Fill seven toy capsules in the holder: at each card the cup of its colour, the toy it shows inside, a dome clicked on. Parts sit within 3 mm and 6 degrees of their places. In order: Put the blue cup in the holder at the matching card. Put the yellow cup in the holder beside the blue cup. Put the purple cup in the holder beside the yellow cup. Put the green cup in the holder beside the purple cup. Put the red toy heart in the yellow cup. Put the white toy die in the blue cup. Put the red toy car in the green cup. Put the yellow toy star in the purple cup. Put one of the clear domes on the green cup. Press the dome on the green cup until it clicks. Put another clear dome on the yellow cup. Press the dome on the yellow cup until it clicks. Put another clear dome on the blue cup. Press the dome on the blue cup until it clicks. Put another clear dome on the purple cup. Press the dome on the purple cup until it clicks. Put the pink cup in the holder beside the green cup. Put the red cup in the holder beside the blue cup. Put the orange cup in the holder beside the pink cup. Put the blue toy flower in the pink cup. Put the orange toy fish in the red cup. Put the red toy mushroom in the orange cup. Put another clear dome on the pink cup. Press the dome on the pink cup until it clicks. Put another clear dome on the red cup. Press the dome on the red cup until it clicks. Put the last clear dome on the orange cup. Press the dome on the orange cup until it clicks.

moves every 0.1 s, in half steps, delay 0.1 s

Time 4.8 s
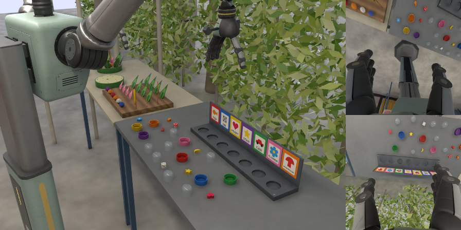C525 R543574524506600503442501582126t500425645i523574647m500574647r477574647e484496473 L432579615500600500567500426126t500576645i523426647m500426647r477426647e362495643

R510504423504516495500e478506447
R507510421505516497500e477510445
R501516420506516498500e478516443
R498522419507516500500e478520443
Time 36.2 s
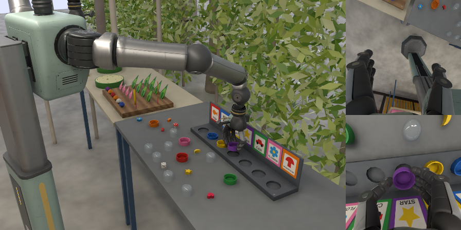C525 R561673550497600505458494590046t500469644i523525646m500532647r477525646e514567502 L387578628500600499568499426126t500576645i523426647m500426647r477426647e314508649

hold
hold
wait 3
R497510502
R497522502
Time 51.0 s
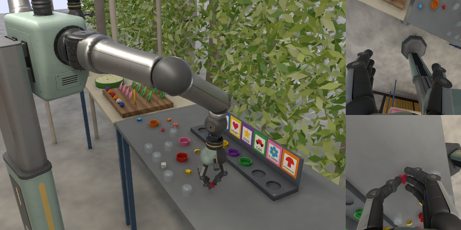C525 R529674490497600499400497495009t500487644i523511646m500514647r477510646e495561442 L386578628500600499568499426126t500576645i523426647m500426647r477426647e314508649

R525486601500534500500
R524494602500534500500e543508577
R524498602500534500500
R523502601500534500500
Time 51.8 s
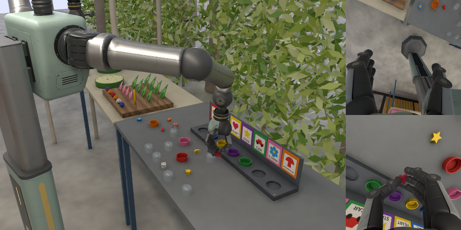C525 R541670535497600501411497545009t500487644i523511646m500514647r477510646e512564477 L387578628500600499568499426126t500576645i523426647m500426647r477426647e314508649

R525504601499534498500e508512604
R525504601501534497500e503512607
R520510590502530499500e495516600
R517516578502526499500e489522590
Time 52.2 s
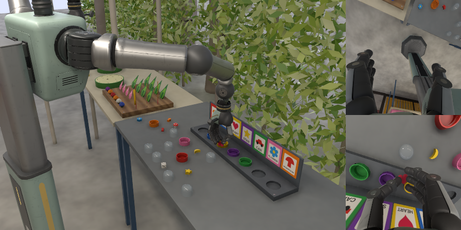C525 R547670557498600501425497566009t500487644i523511646m500514647r477510646e514567500 L387578628500600499568499426126t500576645i523426647m500426647r477426647e314508648

R512518550499518498500
R505514525499512498500
R502510506
R500504500
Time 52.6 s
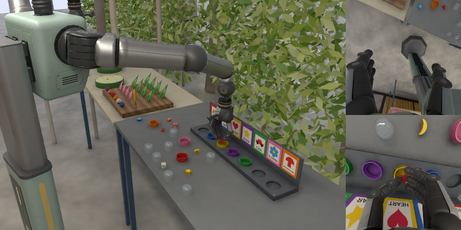C525 R550674570498600501435498576009t500487644i523511646m500514647r477510646e512571515 L386578629500600499568499426126t500576645i523426647m500426647r477426647e314508649

R501500497502500499500
hold
hold
hold
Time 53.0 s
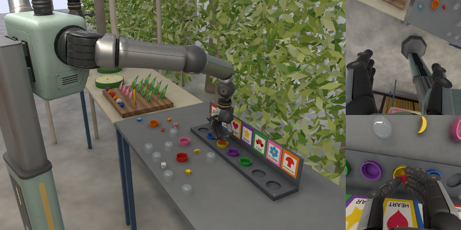C525 R550674570498600502436498577009t500487644i523511646m500514647r477510646e512571515 L386578628500600499568499426126t500576645i523426647m500426647r477426647e314508649

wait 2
R499508498
R500516500
R499518498
R497516499
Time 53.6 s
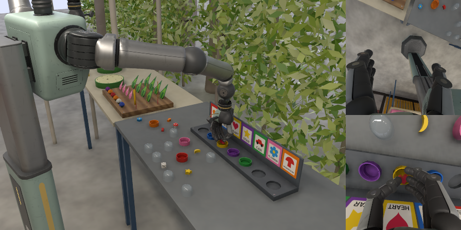C525 R551677570498600502436497577009t500487644i523511646m500514647r477510646e512573516 L386578628500600499568499426126t500576645i523426647m500426647r477426647e314508649

Rt500500499i500502501m500499499r500502501
Rt500495501i500506501m500504499r500507501
R499500498t500491501i500509501m500506500r500510501
Rt500491501m500507500
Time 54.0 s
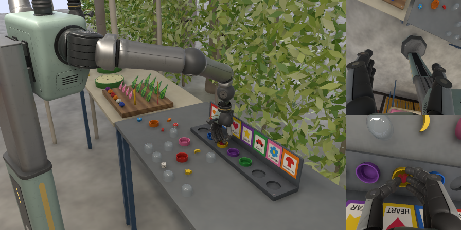C525 R551678570498600502436498577012t500486644i523514646m500515646r477513647e511574516 L386578628500600499568499426126t500576645i523426647m500426647r477426647e314508649

hold
Rm500502500
hold
Rt500499500i500501500m500501500r500502500
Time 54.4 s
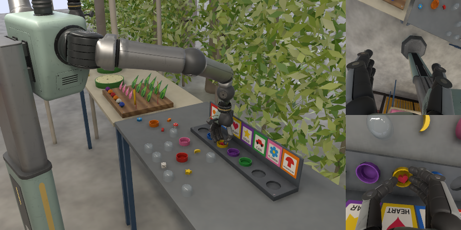C525 R551678570498600502436498577025t500478645i523520647m500520647r477520647e511574516 L386578628500600499568499426126t500576645i523426647m500426647r477426647e314508649

R499496498t500497500i500503500m500503500r500503500
R499494498
R499492498
R499492498
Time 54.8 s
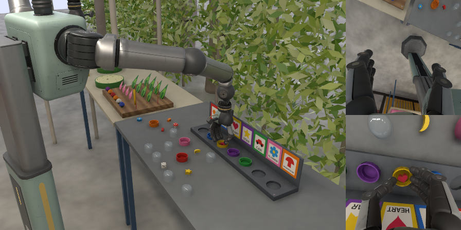C525 R551678570498600502436497577029t500476645i523522647m500523647r477522647e511574516 L386578628500600499568499426126t500576645i523426647m500426647r477426647e314508649

hold
hold
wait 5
R496494508504500502500
R492490517507500507500
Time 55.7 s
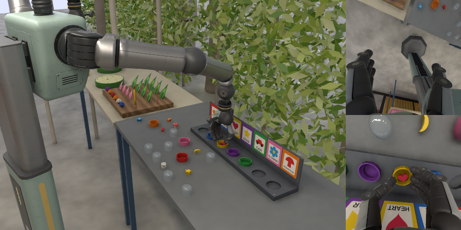C525 R551677570498600502436498577030t500475645i523523647m500523647r477523647e512573516 L386578628500600499568499426126t500576645i523426647m500426647r477426647e314508649

R491496523512500511500
R490506524515500512500
R491514516511500509500
R496518505506500505500
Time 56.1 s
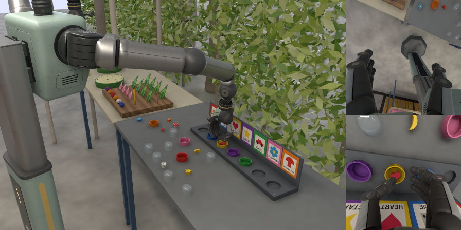C525 R549676575491599510436487576030t500475645i523523647m500523647r477523647e511574516 L386578628500600499568499426126t500576645i523426647m500426647r477426647e314508649

R499512498504500502500
hold
R497500495
R496500493
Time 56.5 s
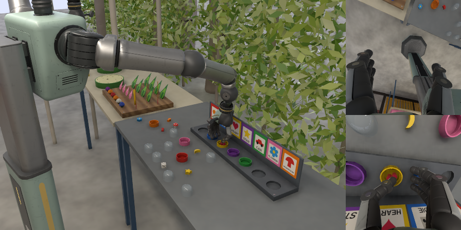C525 R549679576489599513437483575030t500476645i523523647m500523647r477523647e511576517 L386578628500600499568499426126t500576645i523426647m500426647r477426647e314508649

R494500492
R493500493
hold
R498500497
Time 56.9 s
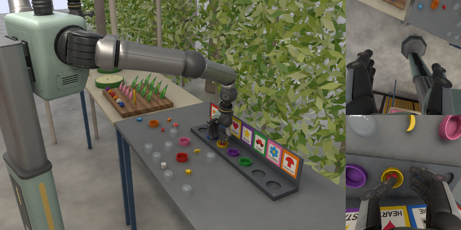C525 R548679574489599513437483576030t500476645i523523647m500523647r477523647e511576515 L386578628500600499568499426126t500576645i523426647m500426647r477426647e314508649

R503490493
R507480488
R510482486
R510490483
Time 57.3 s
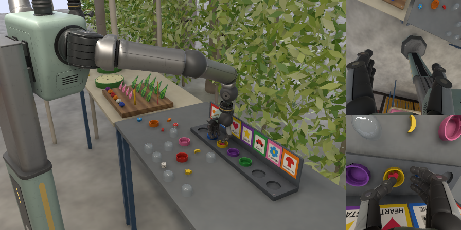C525 R548676573489599513437483576030t500475645i523523647m500523647r477523647e512575513 L386578629500600499568499426126t500576645i523426647m500426647r477426647e314508649

hold
R502498496
hold
hold
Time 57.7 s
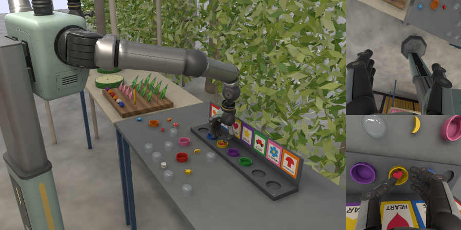C525 R550675571489598513437483575030t500475645i523523647m500523647r477523647e512574512 L386578628500600499568499426126t500576645i523426647m500426647r477426647e314508649

hold
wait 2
R492490496500496500500t500498500i500501500m500501500r500502500
R480482489500492500500
R456486474501482497500
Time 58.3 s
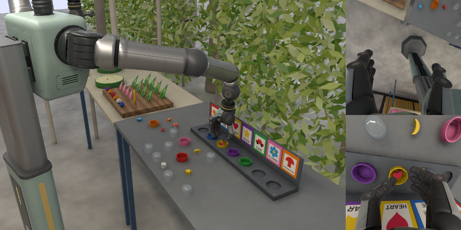C525 R549674571489599513435483574031t500475645i523523647m500524647r477524647e512573511 L387578629500600499568499426126t500576645i523426647m500426647r477426647e314508649

R430496461499470496500i500501500
R419498456498464497500
R418498454498462497500
R418498454499464498500e500484442
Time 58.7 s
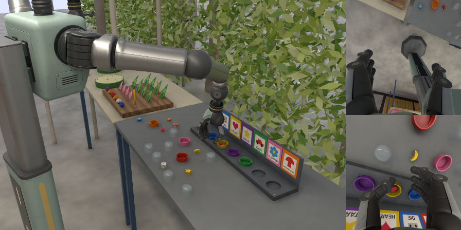C525 R534673562489599509420486558033t500474645i523524647m500524647r477525647e514570497 L386578628500600499568499426126t500576645i523426647m500426647r477426647e314508649

R415500454499464498500e499486452
R416500455498464497500
R418500454498464497500
R418500454498464497500
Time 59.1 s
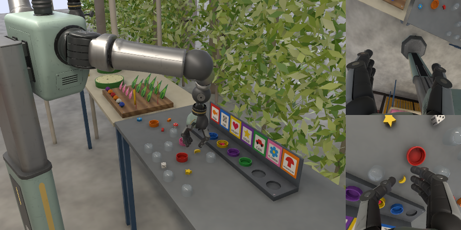C525 R516673552491599505406490534033t500474645i523524647m500524647r477525647e513568485 L386578628500600499568499426126t500576645i523426647m500426647r477426647e314508649

R415500454498464497500
R416502455499464498500
R418504454499464498500
R422506456498466497500e497500485
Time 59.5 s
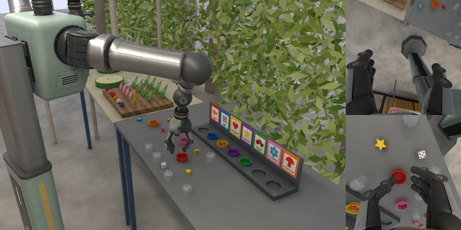C525 R498673542493600501401493507033t500474645i523524647m500524647r477525647e512568478 L386578628500600499568499426126t500576645i523426647m500426647r477426647e314508649

R431510462498470497500e499502496
R450514473499478498500
R472514483500486500500
R487508492500494500500
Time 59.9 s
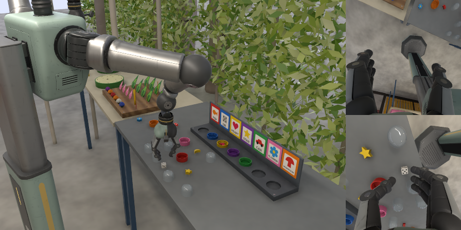C525 R485676535495600499401495487033t500474645i523524647m500524647r477525647e511569475 L386578628500600499568499426126t500576645i523426647m500426647r477426647e314509649

hold
hold
hold
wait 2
R499512498500498500500i500499500m500499500r500498500
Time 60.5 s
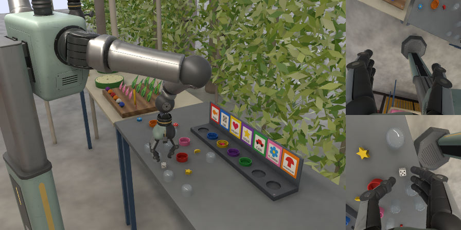C525 R484676535495600499401495485033t500474645i523524647m500524647r477525647e511570475 L386578628500600499568499426126t500576645i523426647m500426647r477426647e314509649

R499524498500496500500t500503499i500498499m500498499r500497499
R498532497t500501500i500498500m500498500r500498500
R498536497500496500500t500502500r500498500
R499530498t500502500i500499500m500499500r500499500
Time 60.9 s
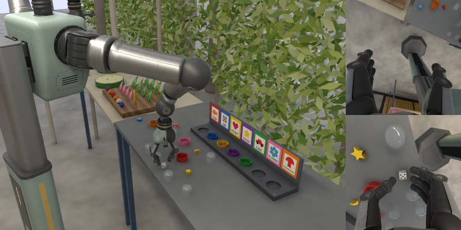C525 R484682534495600499402495483030t500475644i523523647m500523647r477523647e511572476 L386578628500600499568499426126t500576645i523426647m500426647r477426647e314509649

R499520498i500498500m500497500r500497500
R499510498t500505500i500494500m500495500r500494500
Rt500508500i500491500m500495500
Rt500509501i500495500m500495500r500494500
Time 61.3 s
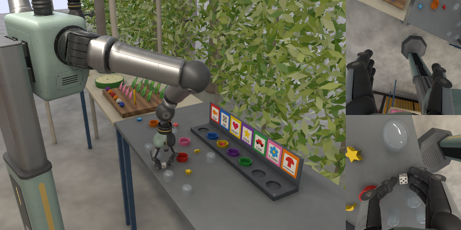C525 R484686534495600498402495482024t500478645i523520647m500519647r477519647e511574478 L387578628500600499568499426126t500576645i523426647m500426647r477426647e314509649

Rt500504501i500495500m500495500r500494500
Rt500505500i500496500m500495500
Rt500502498i500498499m500498499r500499499
hold
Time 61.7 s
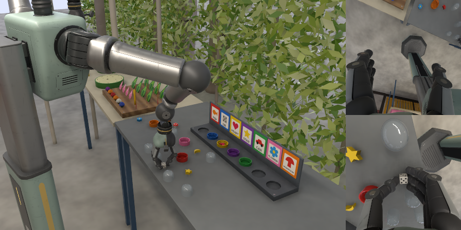C525 R484685534495600499402495482016t500483646i523513647m500517647r477513647e511574478 L386578628500600499568499426126t500576645i523426647m500426647r477426647e314509649

hold
R499484498t500503499i500499500m500496499r500499500
R502466503500502500500
R516448516500512500500
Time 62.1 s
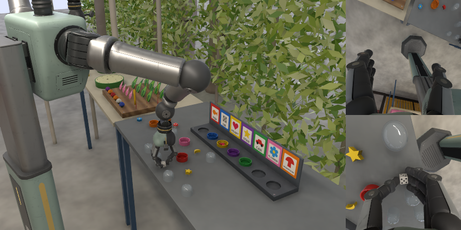C525 R484683534495600499402495482016t500483644i523513646m500517647r477513646e511574477 L387578628500600499568499426126t500576645i523426647m500426647r477426647e314509649

R531440532500522500500
R549450547499530498500e510472525
R561468558499534498500e511478541
R567482563500534500500
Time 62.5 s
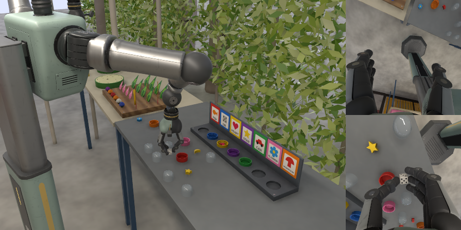C525 R493672542495600499400495500016t500484644i523512646m500517647r477512646e512568479 L386578628500600499568499426126t500576645i523426647m500426647r477426647e314508649

R568490565500534500500
R567498563501534497500
R568500565501536497500
R567502563500536500500
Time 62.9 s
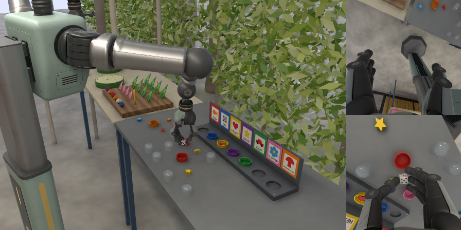C525 R508670557495600501404495527016t500484644i523512646m500517647r477512646e514567489 L387578628500600499568499426126t500576645i523426647m500426647r477426647e314508649

R567502563500534500500
R568502565501534497500e498502569
R567502563501534497500
R568502565501534497500
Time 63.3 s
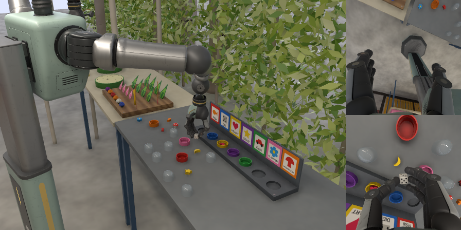C525 R524670571495600502414495551016t500484644i523512646m500517647r477512646e514568503 L386578628500600499568499426126t500576645i523426647m500426647r477426647e314509649

R566506562502534499500
R562510559502534499500
R553514549499528498500
R536514531499520498500
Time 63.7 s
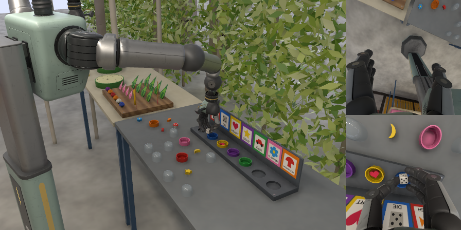C525 R538672585496600503430495571016t500484644i523512646m500517647r477512646e511571521 L387578628500600499568499426126t500576645i523426647m500426647r477426647e314509648

R520514515501512497500
R509508503
hold
hold
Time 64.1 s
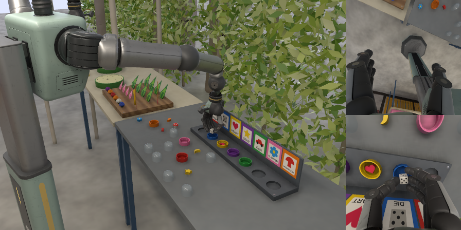C525 R542674589497600503436495576016t500484644i523512646m500517647r477512646e507574530 L386578628500600499568499426126t500576645i523426647m500426647r477426647e314509648

hold
hold
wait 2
R499510498
R498520497
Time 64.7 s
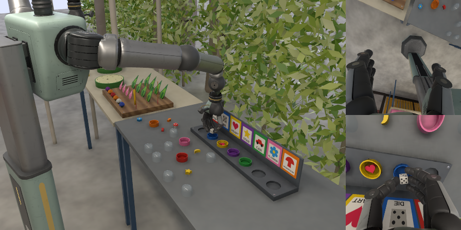C525 R542674589497600503435495576016t500484644i523512646m500517647r477512646e507574530 L386578628500600499568499426126t500576645i523426647m500426647r477426647e314509648

R498524497
R501518497t500501500
R499510498m500499500
Rt500499500m500501500
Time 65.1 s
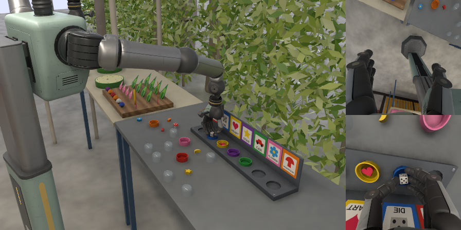C525 R542678589497600503435496576016t500483645i523512646m500517647r477512646e506577531 L386578628500600499568499426126t500576645i523426647m500426647r477426647e314509648

Ri500501500r500501500
Rt500499500i500502500m500501500r500502500
Rt500499500m500501500r500503500
Rt500497500i500504500m500503500r500505501
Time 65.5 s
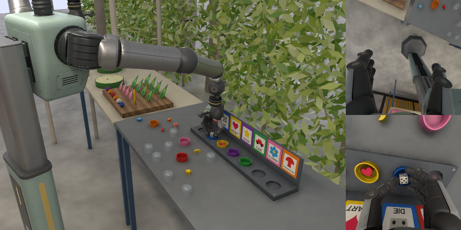C525 R542679589497600503435495576019t500482645i523513646m500519647r477512646e506577531 L386578628500600499568499426126t500576645i523426647m500426647r477426647e314509648

Rt500496500i500505500m500504500r500507501
Ri500504500r500507501
Rr500506501
Rr500505500
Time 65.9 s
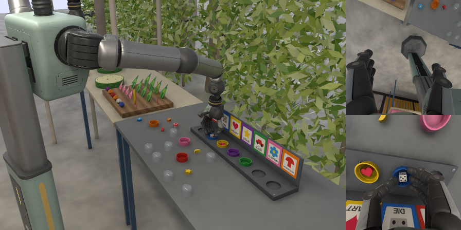C525 R542679589497600503435495576024t500480645i523517646m500522647r477518646e506577531 L386578628500600499568499426126t500576645i523426647m500426647r477426647e314509648

Rt500498500m500501500r500501500
Rr500498500
Rr500497500
Rt500498500
Rm500502500
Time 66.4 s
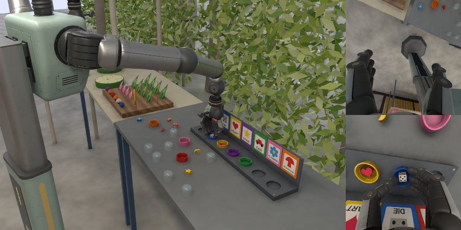C525 R542679589497600503435495576025t500479644i523518646m500521647r477519647e506577531 L386578628500600499568499426126t500576645i523426647m500426647r477426647e314509648

hold
hold
hold
Rt500498501
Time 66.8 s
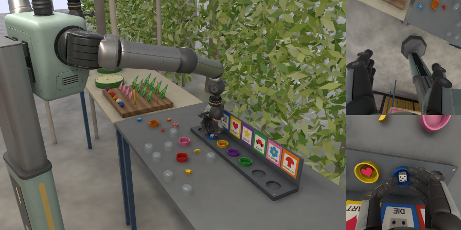C525 R542679589497600503435495576025t500479644i523518646m500522647r477518646e506577531 L386578628500600499568499426126t500576645i523426647m500426647r477426647e314509648

R499500496m500502501
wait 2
Rt500497501
R499502498
R497494499
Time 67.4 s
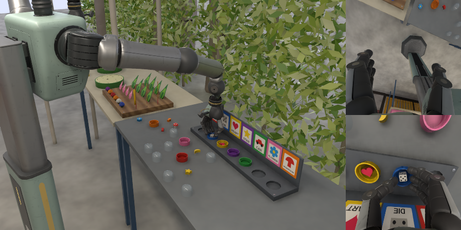C525 R542678589497600503435495576026t500479644i523518646m500522647r477518646e506577531 L386578628500600499568499426126t500576645i523426647m500426647r477426647e314509648

R496478501
R475470510500494500500
R442476525500482500500t500501500i500502500m500499499r500502500
R418484536500472500500t500501500i500503500m500498499e501484504
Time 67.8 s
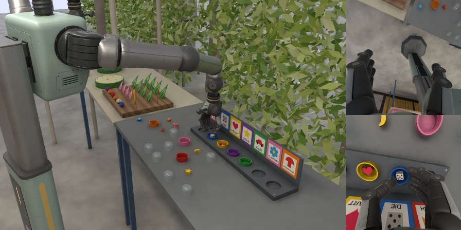C525 R538674590497600503433496574029t500477645i523518646m500523648r477518646e507575529 L387578628500600499568499426126t500576645i523426647m500426647r477426647e314509648

R410490542500468500500r500503500e496488515
R408496543501466502500e491494523
R409500540501464502500i500501501m500499500r500501500
R409500540501464502500
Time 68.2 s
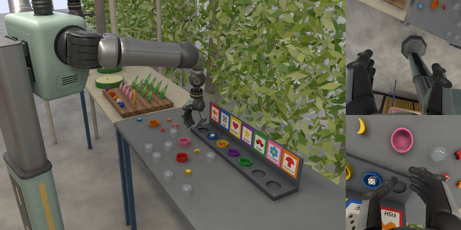C525 R519673600496600502416495555027t500478645i523521646m500522647r477521646e507572532 L386578629500600499568499426126t500576645i523426647m500426647r477426647e314509649

R407500541500464500500
R407500541500464500500
R407502541501462502500t500499500
R414508537501466502500
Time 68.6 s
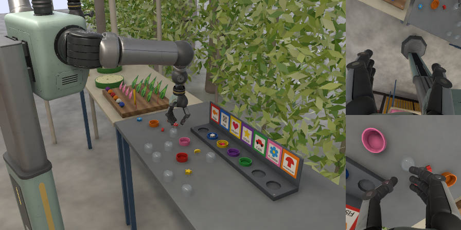C525 R498673609496600501404496529026t500478645i523521647m500521647r477521647e502573540 L386578629500600499568499426126t500576645i523426647m500426647r477426647e314508649

R420510535500468500500
R436512527500474500500
R460514515500484500500
R482512505500492500500
